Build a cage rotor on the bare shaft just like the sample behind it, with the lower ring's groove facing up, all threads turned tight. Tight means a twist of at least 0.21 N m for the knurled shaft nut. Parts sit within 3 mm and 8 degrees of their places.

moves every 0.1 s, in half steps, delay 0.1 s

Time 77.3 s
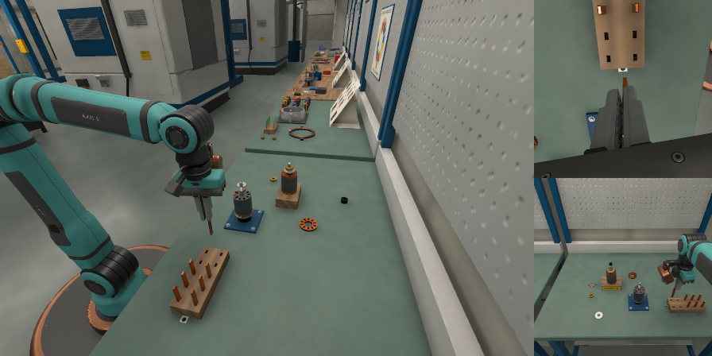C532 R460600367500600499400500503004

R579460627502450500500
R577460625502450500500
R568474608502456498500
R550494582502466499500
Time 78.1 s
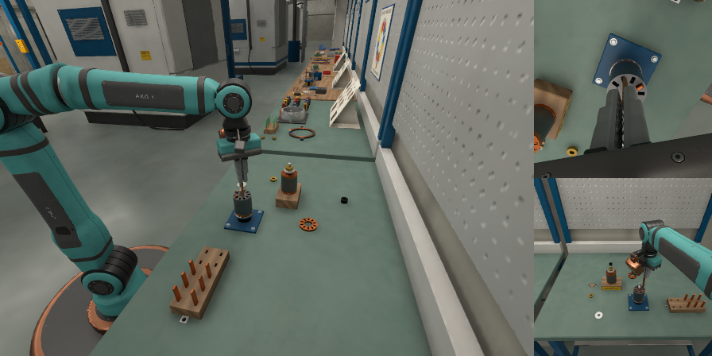C532 R479594397500600500407500462004

R498498499
hold
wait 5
R498504499502500501500
R498514499504500502500
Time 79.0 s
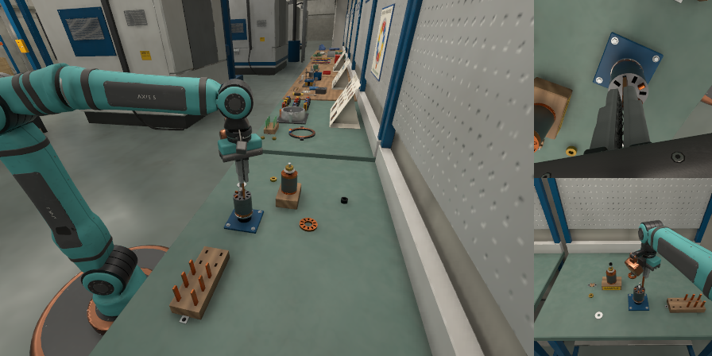C532 R480594398500600500408500461004

R498526499
R498538499
R498548499
R498556499
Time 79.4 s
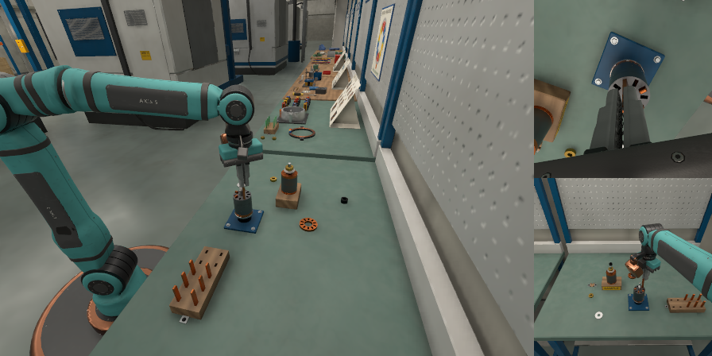C532 R480599398499600501408500461004

R498558499
R498558499
R498548499
R498538499
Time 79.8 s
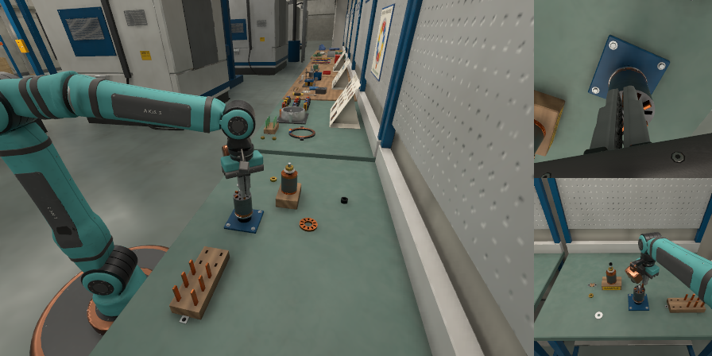C532 R480608398499600501408500461004

hold
R498510499
hold
hold
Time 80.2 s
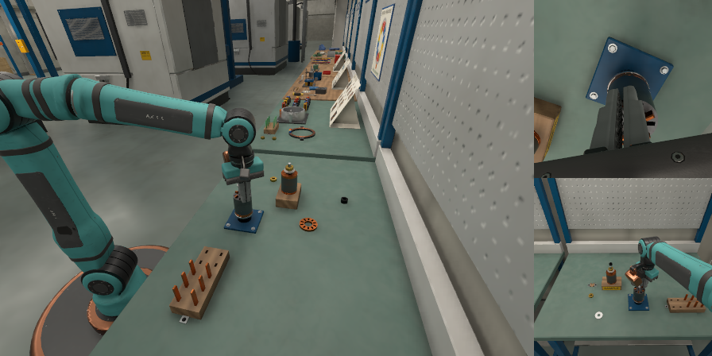C532 R480612398499600502408500461004

hold
R498498499501500498510
R498498499501500498508
hold
hold
